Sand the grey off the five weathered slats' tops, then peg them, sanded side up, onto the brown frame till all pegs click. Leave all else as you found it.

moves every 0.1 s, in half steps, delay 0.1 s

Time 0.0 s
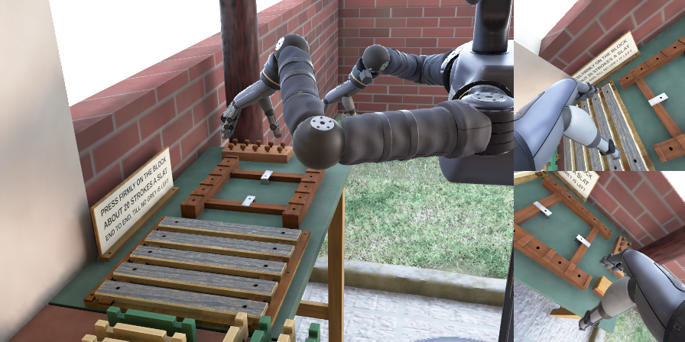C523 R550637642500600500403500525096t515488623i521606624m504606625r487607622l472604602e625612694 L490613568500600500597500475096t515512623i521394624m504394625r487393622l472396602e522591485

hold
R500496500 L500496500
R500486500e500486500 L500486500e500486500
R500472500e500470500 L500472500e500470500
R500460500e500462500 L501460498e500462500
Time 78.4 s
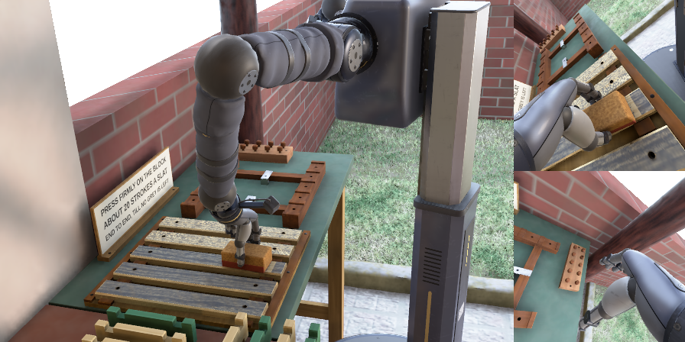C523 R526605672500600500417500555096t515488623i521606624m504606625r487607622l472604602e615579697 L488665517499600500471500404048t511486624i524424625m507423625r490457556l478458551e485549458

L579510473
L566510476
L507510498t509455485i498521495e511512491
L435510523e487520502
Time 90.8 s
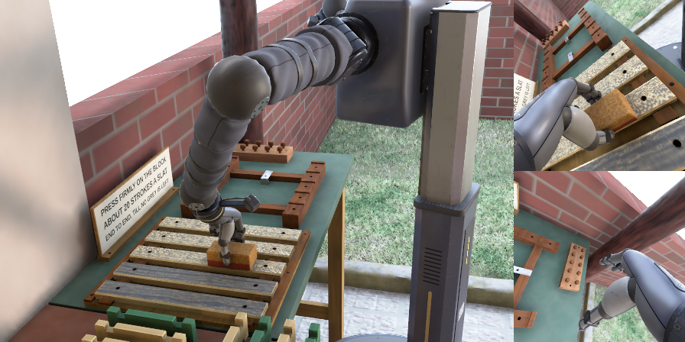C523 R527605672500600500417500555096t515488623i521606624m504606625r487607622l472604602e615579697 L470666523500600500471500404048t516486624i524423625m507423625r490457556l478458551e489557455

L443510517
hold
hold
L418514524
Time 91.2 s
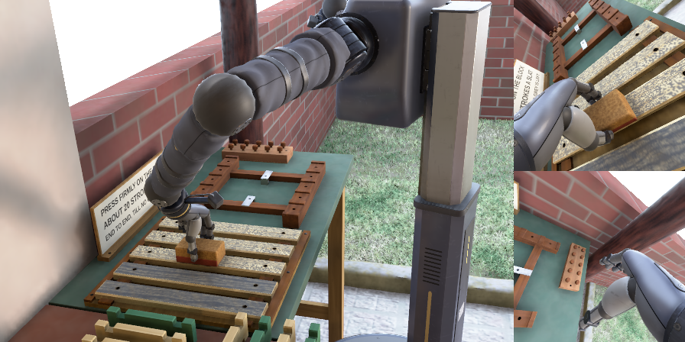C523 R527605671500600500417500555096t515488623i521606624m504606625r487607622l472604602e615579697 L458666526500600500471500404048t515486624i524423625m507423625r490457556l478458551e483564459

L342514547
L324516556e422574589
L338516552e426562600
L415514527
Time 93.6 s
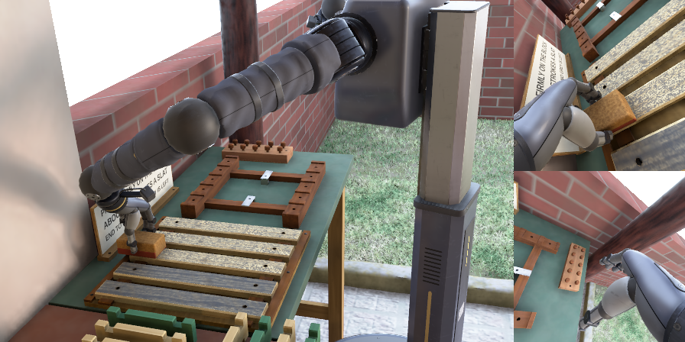C523 R526605672500600500417500555096t515488623i521606624m504606625r487607622l472604602e615579697 L426666537500600500471500404048t513486624i524424625m507423625r490457556l478458551e468578476

L697512436
L717512432
L728512431e576418444
L722510434e565428462
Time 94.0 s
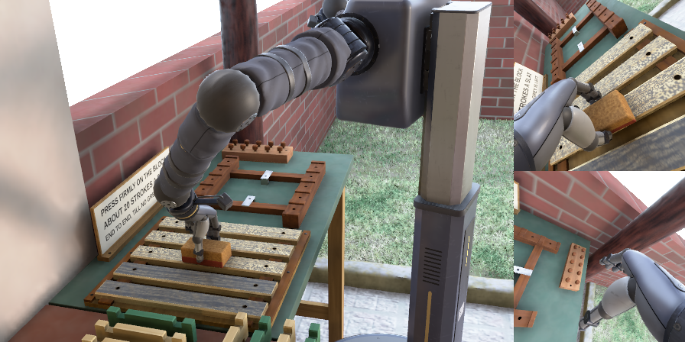C523 R527605671500600500417500555096t515488623i521606624m504606625r487607622l472604602e615579697 L468666523498600500471500404048t512486624i524424625m507423625r490457556l478458551e484562458

L696510440e555454474
L626510459e530480487
L498510499e488506505
L393510531
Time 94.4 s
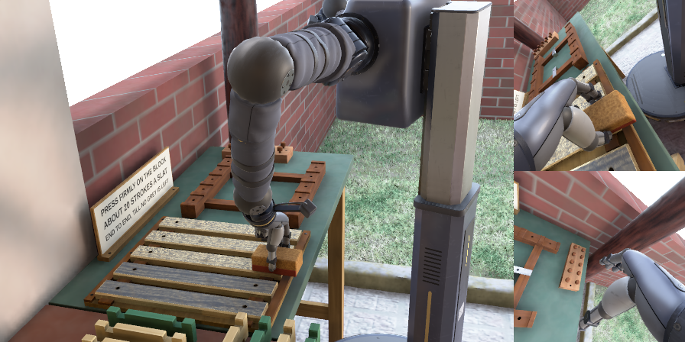C523 R527604671500600500417500555096t515488623i521606624m504606625r487607622l472604602e615579697 L501666513499600500471500404048t513486624i524424625m507423625r490457556l478458551e497550451

L319512555
L278512566
L269514569
L279514567
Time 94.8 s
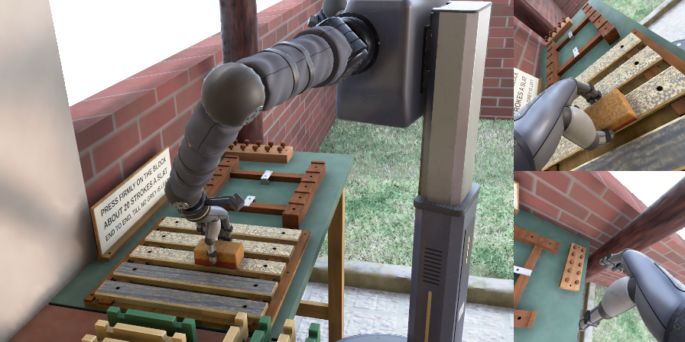C523 R527605672500600500417500555096t515488623i521606624m504606625r487607622l472604602e615579697 L462666525500600500470500404048t516486624i524423625m507423625r490457556l478458551e486560456

L301514560
L328516554e422572602
L392514536e448544574
L510514498e505500494
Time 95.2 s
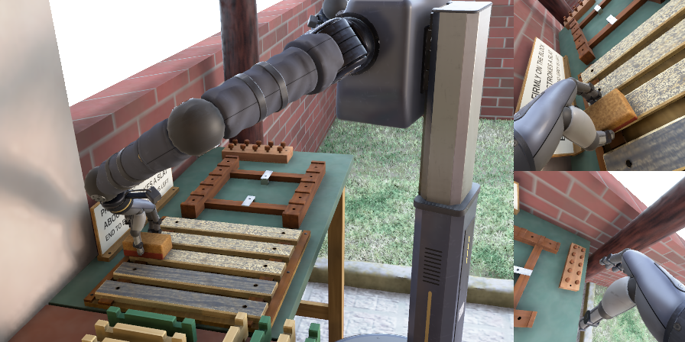C523 R527605672500600500417500555096t515488623i521606624m504606625r487607622l472604602e615579697 L423666537500600500471500404048t516486624i524423625m507424625r490457556l478458551e469577474

L610514463e551462430
L673512442e569436412
L704512434
L721512433
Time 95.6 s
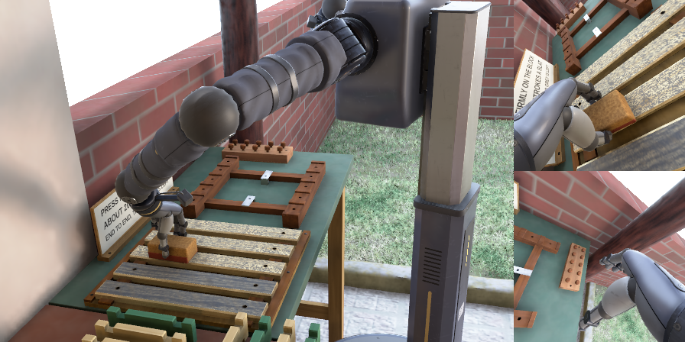C523 R527605671500600500417500555096t515488623i521606624m504606625r487607622l472604602e615579697 L448666529499600500471500404048t512486624i524424625m507423625r490457556l478458551e476570465

L731512431
L717510435
L686510442
L589510471
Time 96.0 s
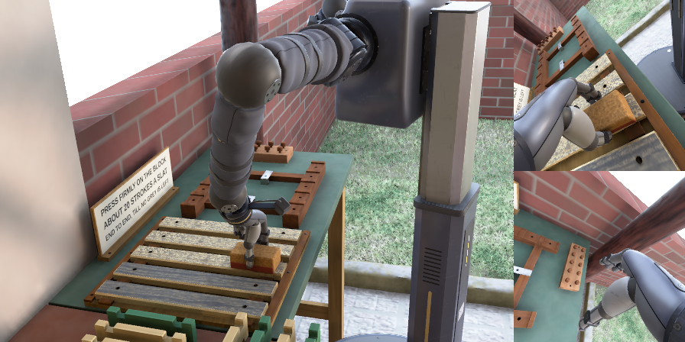C523 R527605672500600500417500555096t515488623i521606624m504606625r487607622l472604602e614579697 L495666515499600500471500404048t512486624i524424625m507423625r490457556l478458551e493552453

L462510510
L375510537
L312512556
L273512567
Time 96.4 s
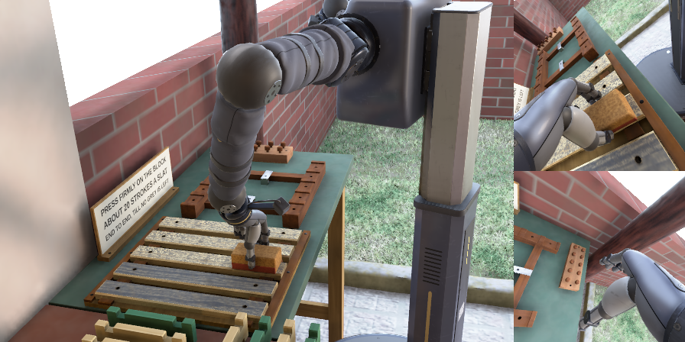C523 R527605671500600500417500555096t515488623i521606624m504606625r487607622l472604602e614579697 L485666518500600500471500404048t515486624i524423625m507423625r490457556l478458551e493552453

L269514569
L282514567
L307514560
L332516552e426572603
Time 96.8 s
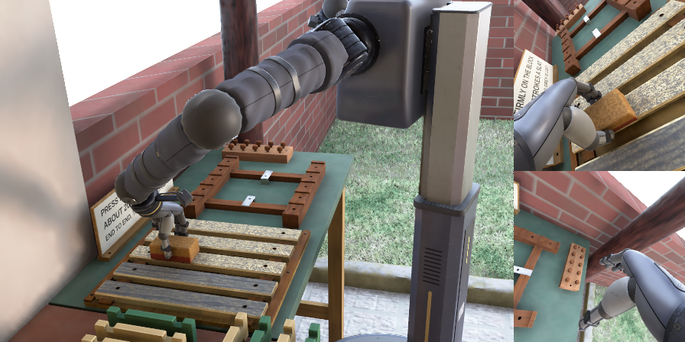C523 R527604671500600500417500555096t515488623i521606624m504606625r487607622l472604602e614579697 L438666533500600500470500404048t516486624i524423625m507423625r490457556l478458551e477571465

L414514526
L536514489
L623514459
L669512443
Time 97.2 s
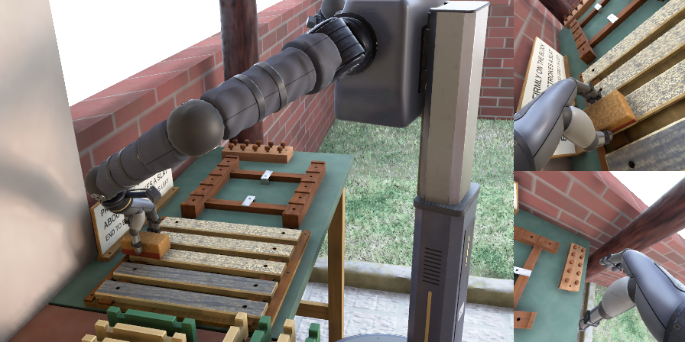C523 R526605672500600500417500555096t515488623i521606624m504606625r487607622l472604602e615579697 L429666536499600500471500404048t512486624i524424625m507423625r490457556l478458551e470578473

L673512445t508455486
L611510467
L540510490
hold
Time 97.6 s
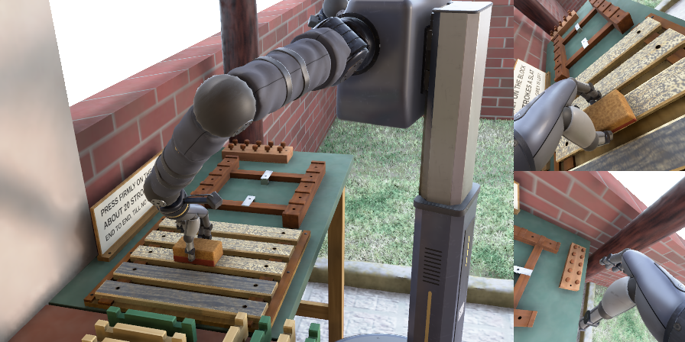C523 R527605671500600500417500555096t515488623i521606624m504606625r487607622l472604602e615579697 L457666526498600500471500404048t514486624i524424625m507423625r490457556l478458551e483564459

hold
L508498488
L518486468t507455485
L532486424
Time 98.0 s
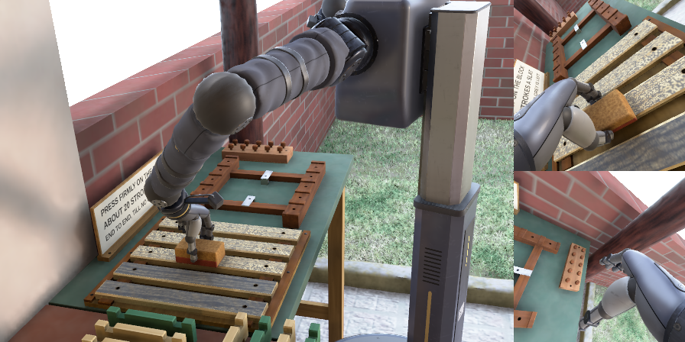C523 R526605671500600500417500555096t515488623i521606624m504606625r487607622l472604602e615579697 L459665524500600500471500404048t515486624i524423625m507423625r490457556l478458551e483563458

L546496386e545444473
L556510403
L563522441
L587518459
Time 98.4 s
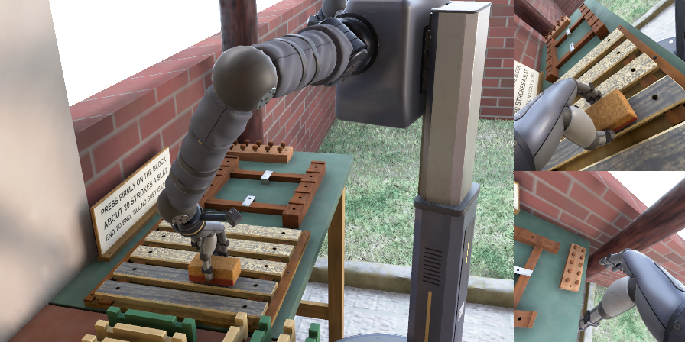C523 R527604671500600500417500555096t515488623i521606624m504606625r487607622l472604602e614579697 L469665505500600500471500404048t516486624i524423625m507423625r490457556l478458551e492553453

L615510460e540472485
L630510457e561478476
L612510463e568492474
L507510495
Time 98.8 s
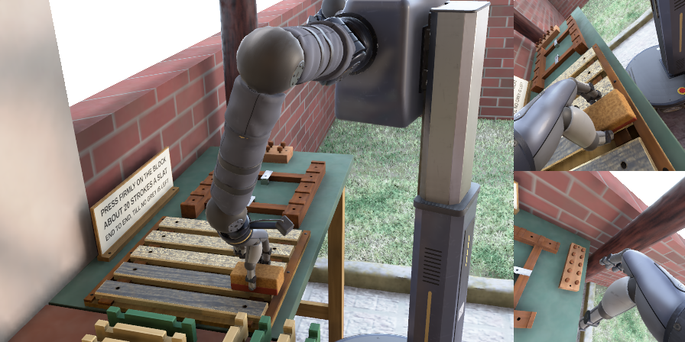C523 R526605672500600500417500555096t515488623i521606624m504606625r487607622l472604602e615579697 L493666496499600500471500404048t515486624i524423625m507423625r490457556l478458551e501546450

L389512533
L304512560
L267514572
L271514571
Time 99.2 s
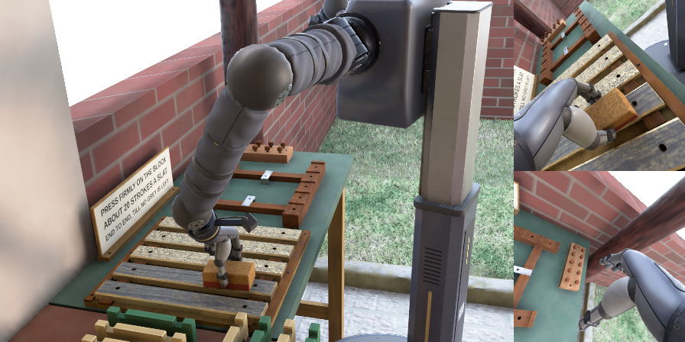C523 R527605672500600500417500555096t515488623i521606624m504606625r487607622l472604602e615579697 L468666504500600500471500404048t520486624i524423625m507424625r490457556l478458551e496552451

L287514564
L312514556
L342516550
L377516541
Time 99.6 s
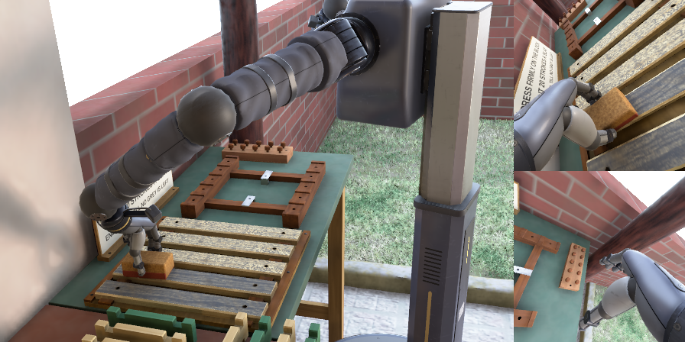C523 R527605671500600500417500555096t515488623i521606624m504606625r487607622l472604602e615579697 L426666517500600500471500404048t520486624i524423625m507424625r490457556l478458551e474570467

L475514510
L574514477
L639514454
L676514442t503455485
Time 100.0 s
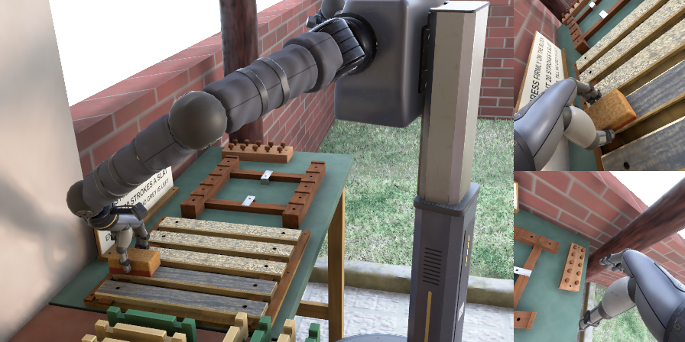C523 R526605672500600500417500555096t515488623i521606624m504606625r487607622l472604602e615579697 L426666517499600500471500404048t517486624i524423625m507424625r490457556l478458551e471573470

L699512437
L718512433e595416437
L726512430e595428453
L710510436e584444467
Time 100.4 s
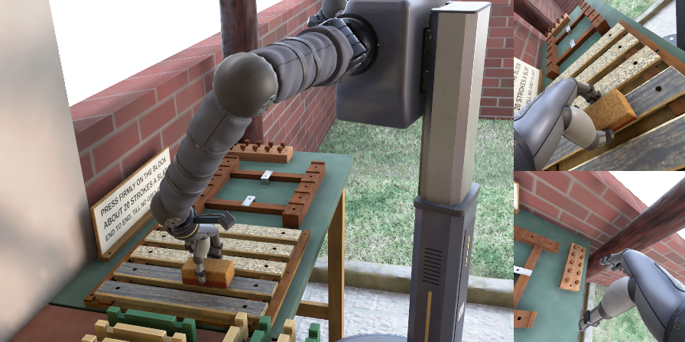C523 R527605672500600500417500555096t515488623i521606624m504606625r487607622l472604602e614579697 L470666503499600500471500404048t516486624i524423625m507423625r490457556l478458551e492555453

L664510449
L529510491
L391510530
L304512557
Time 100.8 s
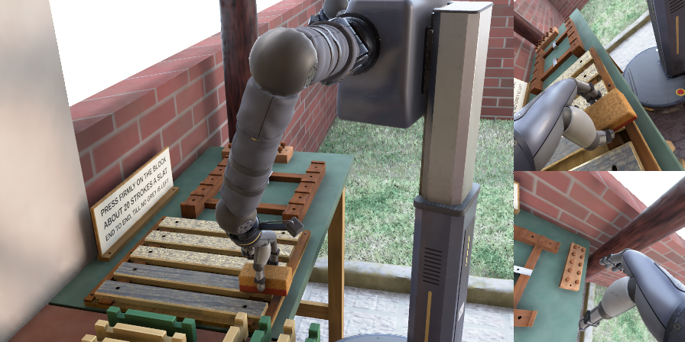C523 R527604671500600500417500555096t515488623i521606624m504606625r487607622l472604602e614579697 L491666497499600500471500404048t517486624i524423625m507423625r490457556l478458551e505547448

L268514571
L271514571
L288514567
L314514558
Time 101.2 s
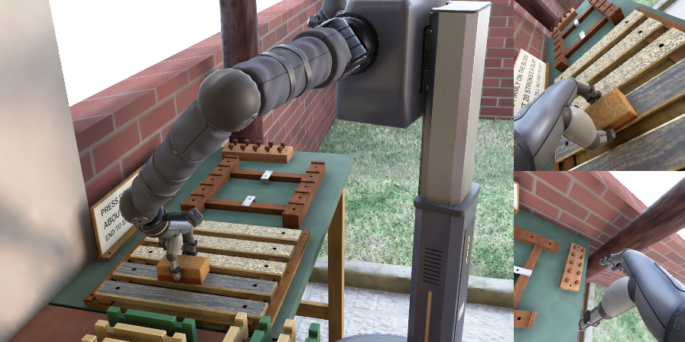C523 R527605672500600500417500555096t515488623i521606624m504606625r487607622l472604602e615579697 L445666511501600500471500404048t518486624i524423625m507424625r490457556l478458551e485562457

L342516550
L378516539
L476516509
L574514477
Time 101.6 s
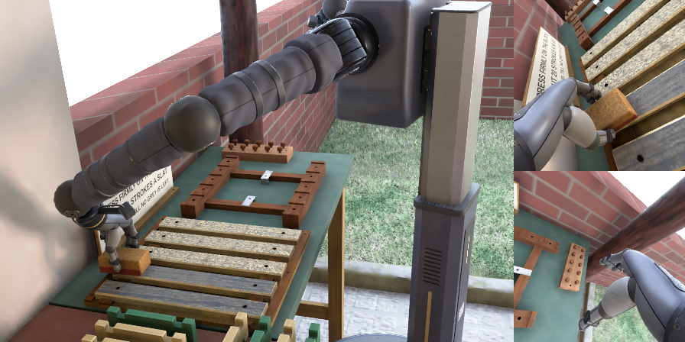C523 R527605672500600500417500555096t515488623i521606624m504606625r487607622l472604602e615579697 L416666520500600500471500404048t518486624i524423625m507424625r490457556l478458551e468577476

L639514454
L676514442
L699512437
L718512433e591416439
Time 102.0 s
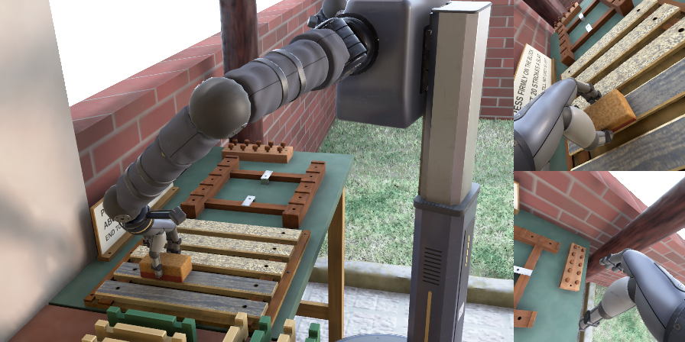C523 R527605671500600500417500555096t515488623i521606624m504606625r487607622l472604602e615579697 L446666510499600500471500404048t515486624i524423625m507423625r490457556l478458551e481566460

L728512431e595426453
L711510438
L665510448
L529510488
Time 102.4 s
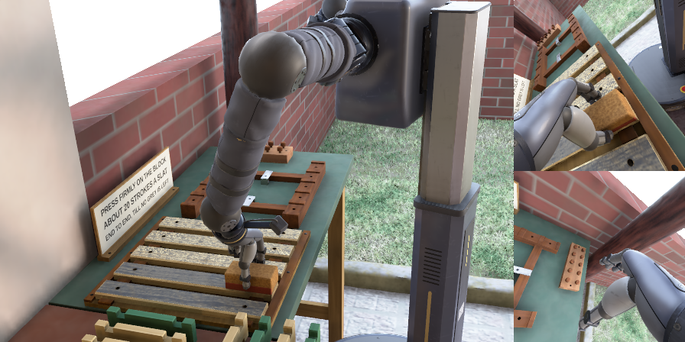C523 R527605672500600500417500555096t515488623i521606624m504606625r487607622l472604602e614579697 L492666497499600500471500404048t515486624i524423625m507423625r490457556l478458551e502548449

L391510530
L303512558
L271514571t502455485
L274514570
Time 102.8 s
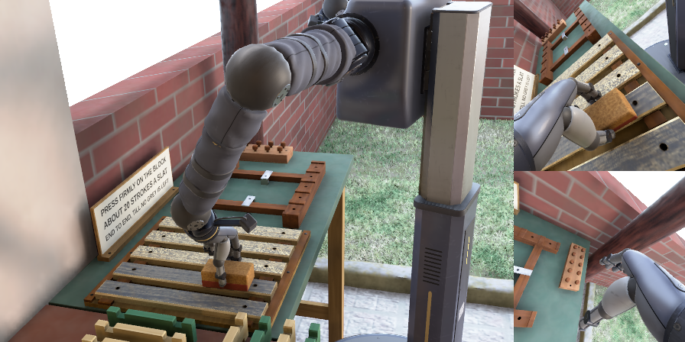C523 R527605672500600500417500555096t515488623i521606624m504606625r487607622l472604602e614579697 L468666504500600500470500404048t518486624i524423625m507423625r490457556l478458551e496552451

L286514565
L311514558
L342516550
L379516538
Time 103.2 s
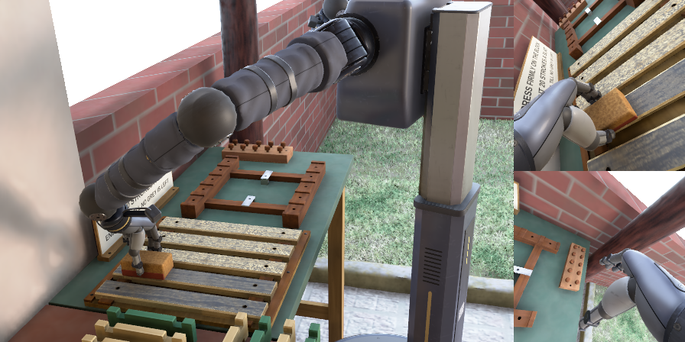C523 R527605671500600500417500555096t515488623i521606624m504606625r487607622l472604602e615579697 L426666517500600500470501404048t517486624i524423625m507423625r490457556l478458551e475571466

L479514508
L579514476
L641514454
L672514443
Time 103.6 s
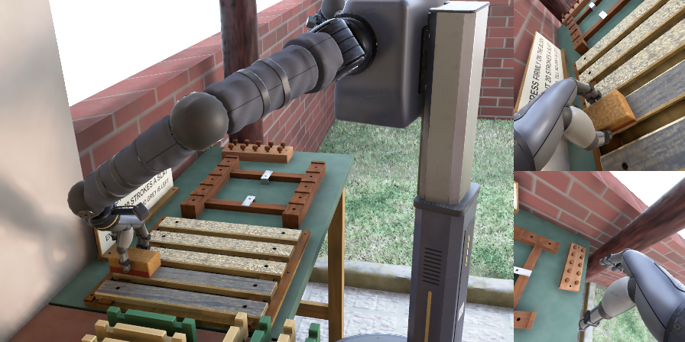C523 R526605672500600500417500555096t515488623i521606624m504606625r487607622l472604602e615579697 L427666517499600500471500404048t513486624i524423625m507423625r490457556l478458551e472574470

L655512450
L586512474
L524512494
L503512500
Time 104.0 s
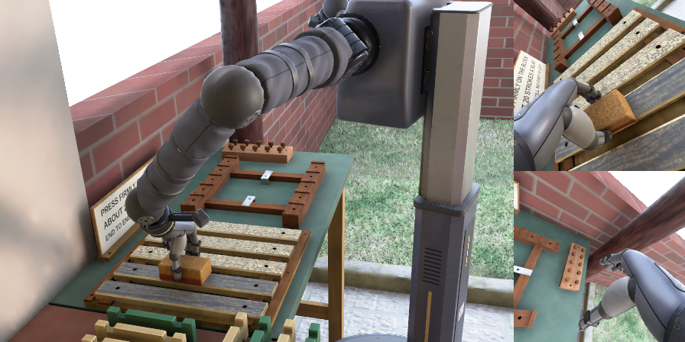C523 R527605672500600500417500555096t515488623i521606624m504606625r487607622l472604602e614579697 L452666509499600500471500404048t513486624i524423625m507423625r490457556l478458551e486561457

hold
L536512489
L621512462e545458473
L694512439
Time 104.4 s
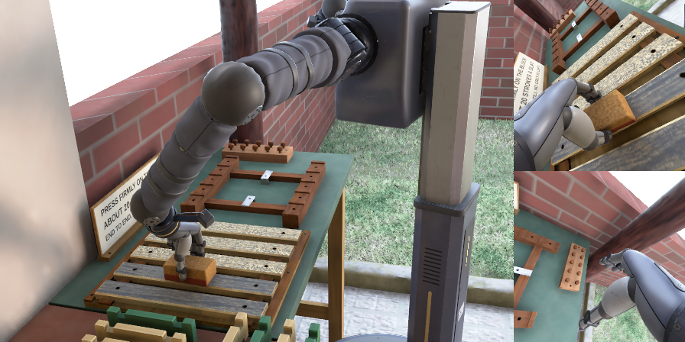C523 R526605672500600500417500555096t515488623i521606624m504606625r487607622l472604602e615579697 L458666507499600500471500404048t512486624i524423625m507423625r490457556l478458551e487559456

L724510430
L665510448e565462477
L508510497e505512497
L368512539
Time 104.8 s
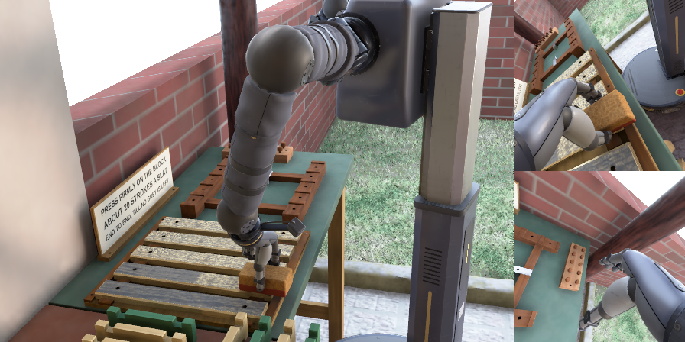C523 R527605671500600500417500555096t515488623i521606624m504606625r487607622l472604602e615579697 L495666496499600500471500404048t513486624i524423625m507423625r490457556l478458551e504546449

L289514562
L268514571
L278514569
L293514563
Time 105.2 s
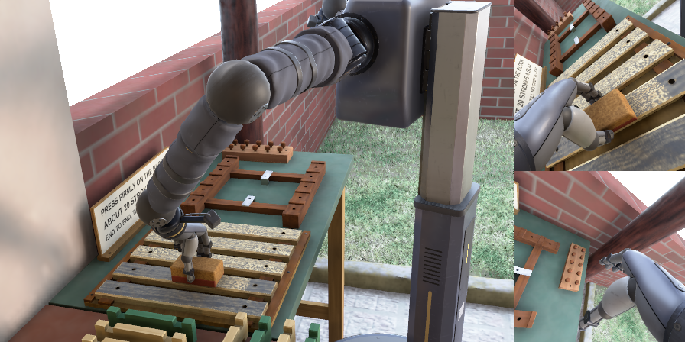C523 R527605672500600500417500555096t515488623i521606624m504606625r487607622l472604602e614579697 L452666509500600500470500404048t515486624i524423625m507423625r490457556l478458551e489558455

L321514556
L349516548
L403516532
L508514499
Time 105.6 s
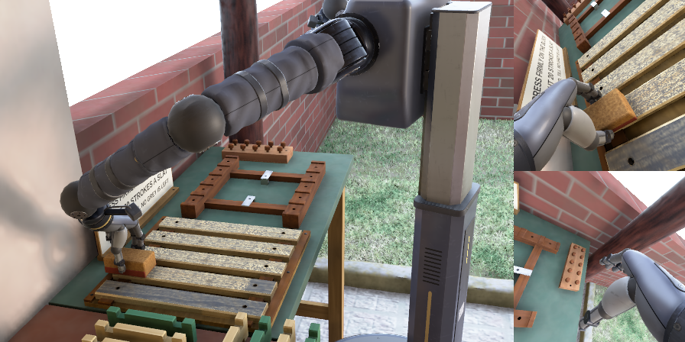C523 R527605672500600500417500555096t515488623i521606624m504606625r487607622l472604602e615579697 L417666520500600500471501404048t515486624i524423625m507423625r490457556l478458551e470575473

L594514468
L651514449
L685514441t508456486
Re500498500 L704512437t507456486e588416430
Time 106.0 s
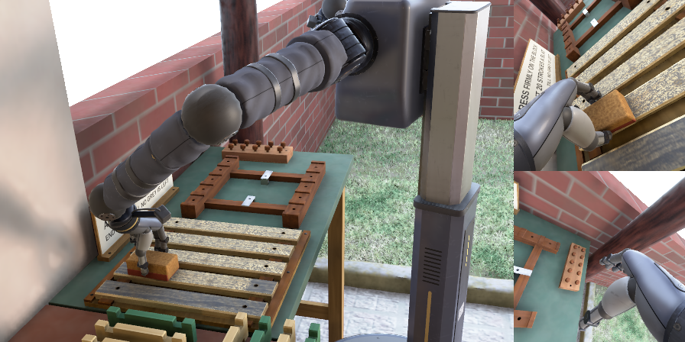C523 R527605671500600500417500555096t515488623i521606624m504606625r487607622l472604602e615579697 L439666513499600500471500404048t512486624i524423625m507423625r490457556l478458551e478569463

L722512431
L724512433
L704510437
L628510460e553478482
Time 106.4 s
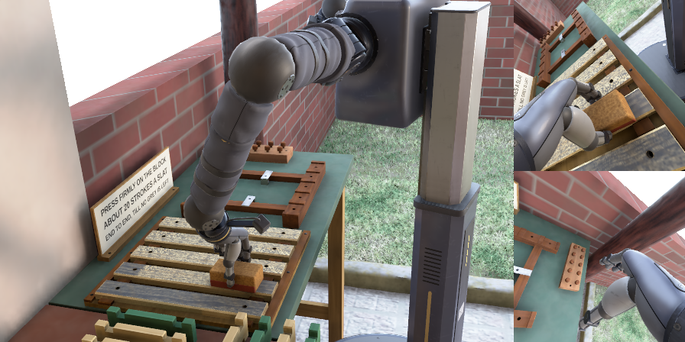C523 R527605672500600500417500555096t515488623i521606624m504606625r487607622l472604602e615579697 L485666499499600500471500404048t512486624i524423625m507423625r490457556l478458551e498550451

L485510502e500518497
L362512539e440548517
L289514562
L268514571
